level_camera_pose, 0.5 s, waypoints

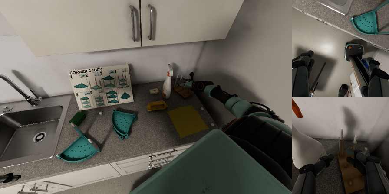R 287 604 697, -30 55 78, 93 0 36, 29, tips 0 -24 145, 12 22 146, -12 23 147. L -472 433 13, 0 100 0, 85 0 53, 126, tips 0 75 145, 12 -74 147, -12 -74 147. Base. Head -32 48. Camera 739, 0 74 67, 100 0 0
R572651424470555578593500536029t500500500i500500500m500500500 L382608253500600500585500553126t500500500i500500500m500500500 B500500500 E500500

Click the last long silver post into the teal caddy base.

R567661440473555579594499533029
